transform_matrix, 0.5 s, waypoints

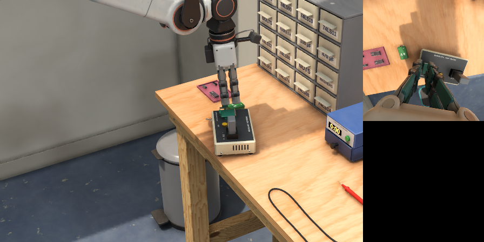R 17 -830 95, -4 -7 -100, -91 42 0, 16. Camera -1192 -189 869, 79 -32 -53, -42 -90 -7
matrix: -0.415 -0.909 -0.037 0.017 -0.906 0.417 -0.074 -0.830 0.083 0.003 -0.997 0.095; gripper: 0.016

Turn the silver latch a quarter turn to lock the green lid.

matrix: -0.416 -0.909 0.000 0.020 -0.909 0.416 -0.003 -0.832 0.003 -0.001 -1.000 0.077
